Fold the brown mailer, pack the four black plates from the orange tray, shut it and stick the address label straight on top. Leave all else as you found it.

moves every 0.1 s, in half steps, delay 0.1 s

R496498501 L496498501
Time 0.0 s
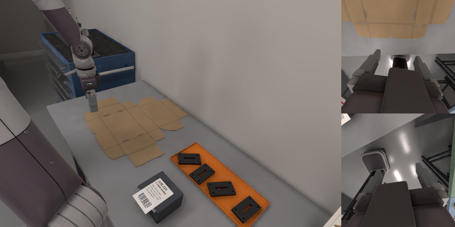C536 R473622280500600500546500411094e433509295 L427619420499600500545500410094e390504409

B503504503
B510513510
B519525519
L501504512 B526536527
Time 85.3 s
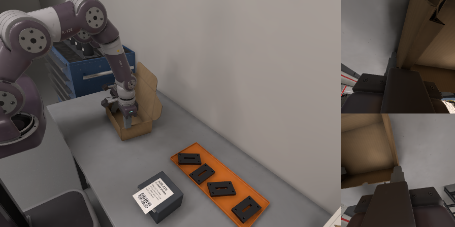C536 R463650424500600500552500414000e442530400 L432666475469593482552501414013e412558465

L496500493493498506500
L492504490492498508500
L489508488
L490510490493500508500
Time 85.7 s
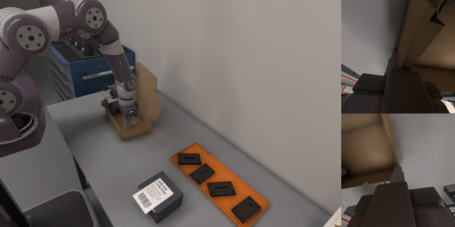C536 R463650424500600500552500414000e442530400 L431667474468593481552500415014e413558466

L490510492
L492514492
L492516492
L490518492492502510500
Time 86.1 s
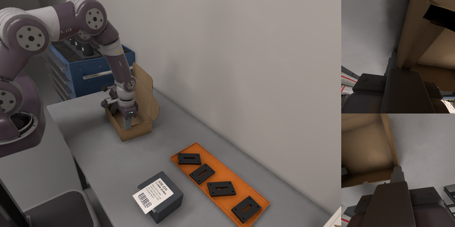C536 R462650424500600500552500414000e442530400 L431667474469593481553500415014e413558466

hold
hold
L490520492
hold
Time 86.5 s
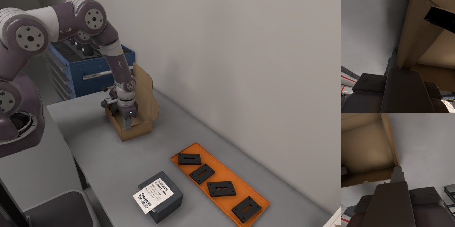C536 R462650424500600500552500414000e442531401 L431667473469593480553500415013e413558466

hold
hold
R505470495500500500540 L490522492492502510516
R513442485500498500540
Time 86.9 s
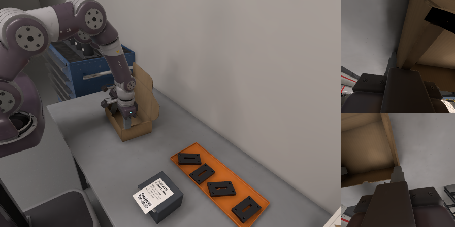C536 R462650424500600500552500414000e442531400 L431668473469593480553500415014e413558466

R532446460498498500540 L488522492
R553462433498498500540 L488522492
R562474421500496500532
R564482418498496500500
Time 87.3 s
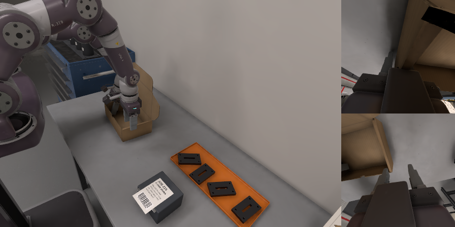C536 R469640415500600500553500415067e443522392 L431668473470593480552499415029e413558466

R564484418498496500500
R564484418498496500500 L488520492
R565484416498496498500 L488506492
R564484418498496498500 L486486493
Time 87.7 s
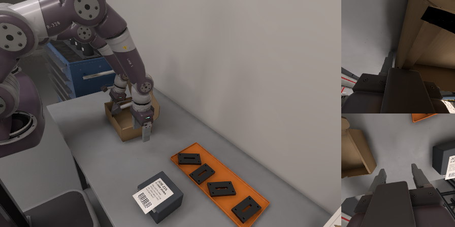C536 R483636397499600501556501417072e450520379 L431668473470593480552499415029e413558466

R555484424 L488462492499500504500
R541486438498498498500 L493438495507500492500
R522490460500498498500 L496414499513500483500
L495404503514500479500
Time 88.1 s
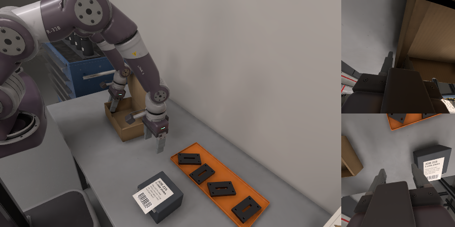C536 R495633381499600500558501418072e455519369 L430660473471594481553499415030e412549465

L490408519513500477500
L482420537512498479500
L470446560510498488500
R498498500 L459470581507498492500
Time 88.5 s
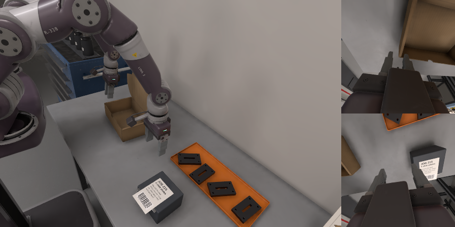C536 R496633379500600500558500419072e455520368 L428641476488599491553499415030e402526462

L452484588503496495500
L451488591503496497500
L452488590503496497500
L452488588503496497500
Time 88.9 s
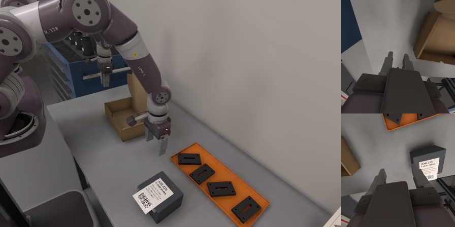C536 R496633380500600500558500419072e455519368 L419636495493600494555499416030e392522472

L450486589505496497500
L452488587505496497500
L458490579505496497500
L465490565
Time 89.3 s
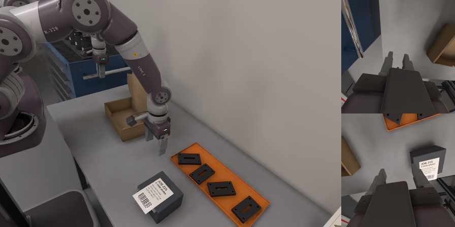C536 R496632380500600500558500419072e455519368 L409633514496600496557499418030e383523481

L480494537
L492498512502500500500
hold
hold
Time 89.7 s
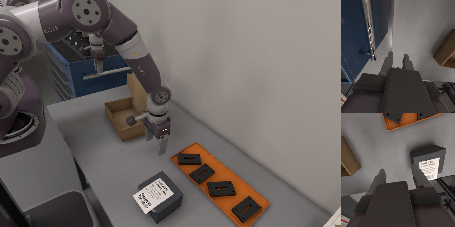C536 R496632380500600500558500419072e455519368 L405632523497600497558499419030e380525485

hold
hold
R498498498 L496498499
R495498497 L495498497
hold
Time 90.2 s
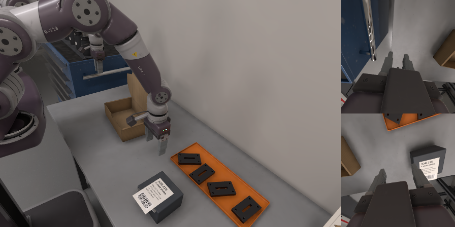C536 R496632380500600500558500419072e455519368 L404632523497600497558500419030e379524485

R498498498
hold
hold
B501497503
B503488511
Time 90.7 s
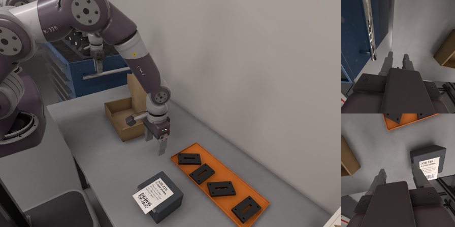C536 R496632379500600500558500419072e455519368 L404632523497600498558500419030e379524485

B506475523
B509463534
B511454543
B514447550
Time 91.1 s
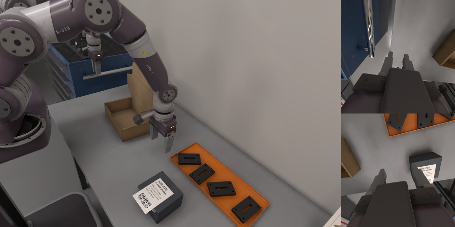C536 R503632382500600500563500423072e464519367 L402633520498600497564499423030e381524479

B515443554
B515442554
B515444552
B514449548
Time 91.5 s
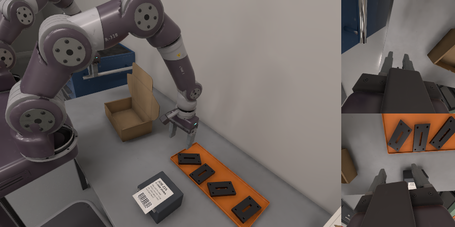C536 R522632389500600500575500434072e484519369 L400632509498600497575500434030e385524466

B511458540
B508468530
B505480519
B502493507
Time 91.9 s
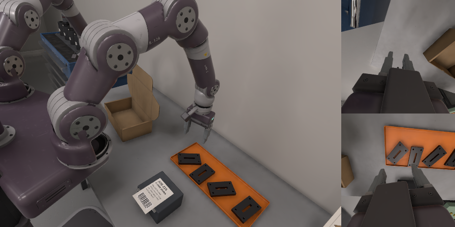C536 R536633397500600500583500444072e501519372 L400632500498600497583500444030e389524456

hold
hold
L500498498
hold
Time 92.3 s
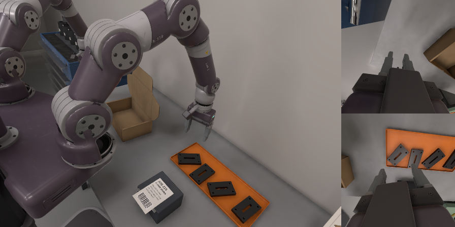C536 R536632399500600500583500445072e502519373 L399632500499600497584499445030e390524455

hold
hold
hold
R498502498500510500500
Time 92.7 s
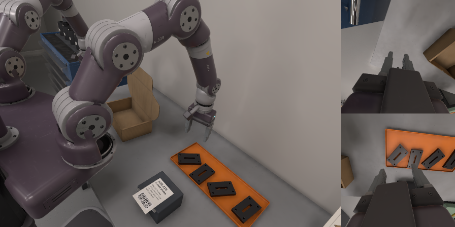C536 R536633398500600500583500445072e502519373 L399632500498600497583500445030e390524455

R497508497500520500500
R497512497500526500500
R497512497500532500500
R497512497500534500500
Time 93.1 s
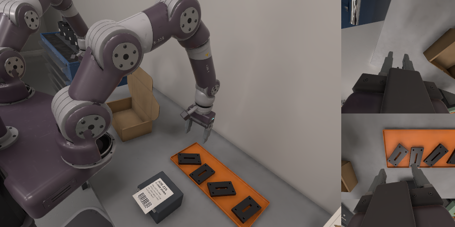C536 R536634398500600500575500434072e503520373 L399632500498600497584500445030e390524455

R497514497500532500500
R497514497500532500500
R495514497500534500500
R495512497502534500500
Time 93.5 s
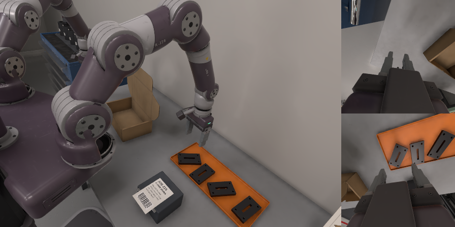C536 R535638398500600500556500417072e504522374 L399632500498600497584500445030e390524455

R497512497502532498500
R497512495500532498500
R497514497500532500500
R497514497500532500500
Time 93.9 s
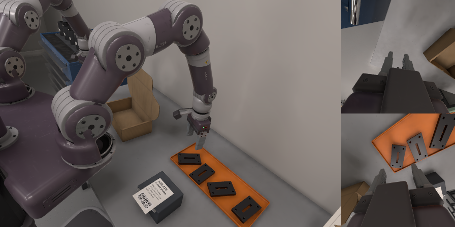C536 R535641397500600500533500405072e505524375 L399632500498600497584500445030e390524455

R497514497500532500500
R495510497500528500500
R497508497500522500500
R497504497500512500500
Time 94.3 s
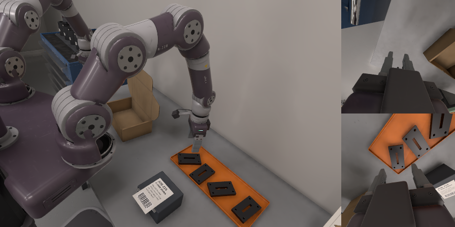C536 R534644397500600500509500400072e506526375 L399632500498600497584500445030e390524455

R500500498
hold
hold
R504524499
R509550502
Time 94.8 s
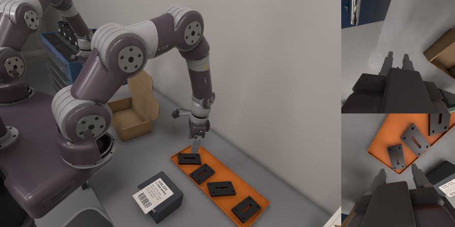C536 R534645397500600500504500400072e506527375 L399632500498600497584500445030e390524455

R511562502502498500500
R511566502
R506558499
R502544498
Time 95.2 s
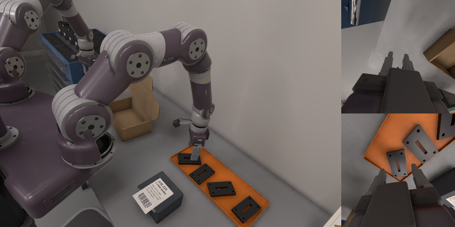C536 R536658398500600500504500400072e511538378 L399632500498600497584500445030e390524455

R500532498
R498524498
R500516500
R500512498
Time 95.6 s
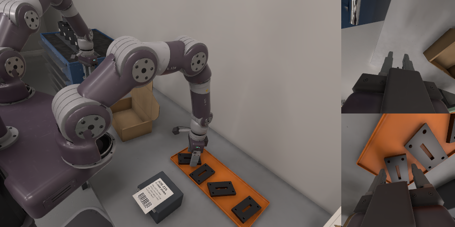C536 R537666398500600500504500400072e513545380 L399632500498600497584500445030e390524455

R500506498
hold
hold
R498498498500500500460
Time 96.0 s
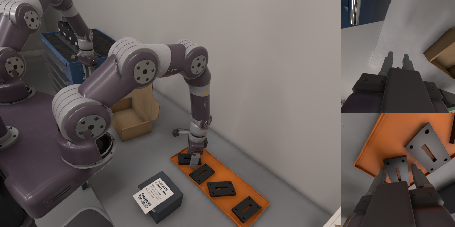C536 R537668398500600500504500400072e513547380 L399632500498600497584500445030e390524455

R500498498500500500460
R500498500500500500460
R500498500500500500490
R498498498500500500490
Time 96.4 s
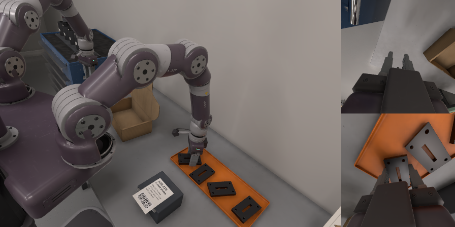C536 R537668398500600500504500400055e513547380 L399632500498600497584500445030e390524455

R498498498500500500490
hold
R500496498
hold
R500498498
hold
R500492498
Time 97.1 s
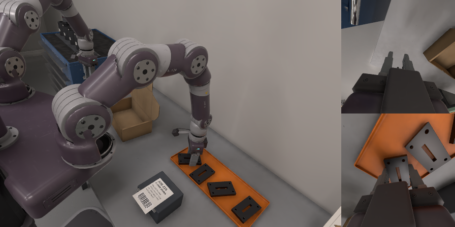C536 R537668398500600500505500400055e513547380 L399632500498600497584500445030e390524455

R498466498
R496438499
R487416499500498500500
R477408497500494500500
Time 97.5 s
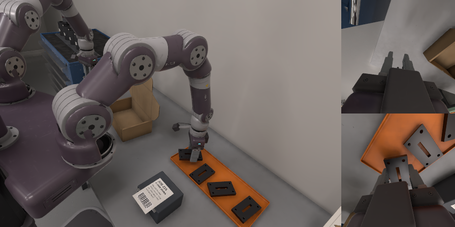C536 R536659398500600500505500400055e512540379 L399632500498600497584500445030e390524455

R454414498498490502500
R432428499498486502500
R414450499498482500500
R402470499500480502500
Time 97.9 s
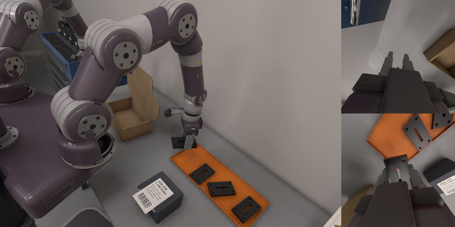C536 R525642398501600500513500401055e502524376 L399632500498600497584500445030e390524455

R398482502500480502500
R398488510500480502500
R400490522498480502500
R403490536498482502500
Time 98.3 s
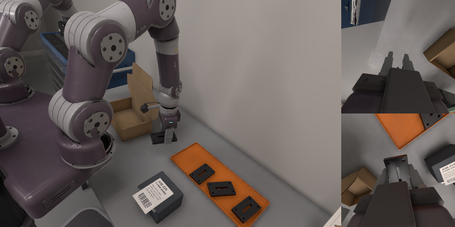C536 R503638400501600500528500404055e489516378 L399632500498600497584500445030e390524455

R410492549500484502500
R417492561502486502500
R428492571501488504500
R434494580501490504500
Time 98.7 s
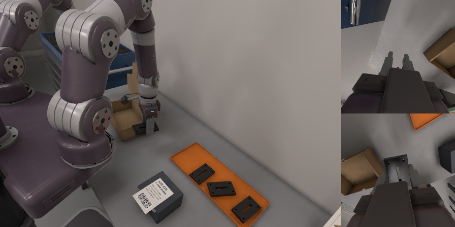C536 R484636412501600500539499408055e475514385 L399632500498600497583500445030e390524455

R441494585502490502500
R443494584502492502500
R443492586502492502500
R445492586502492502500
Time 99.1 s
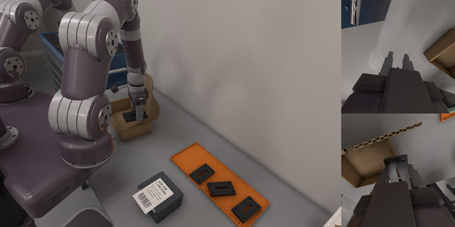C536 R471635430501600499545499411055e466518393 L399632500498600497584500445030e390524455

R445494586502492502500
R445494586502492502500
R445496586502492502500
R447506583502492502500
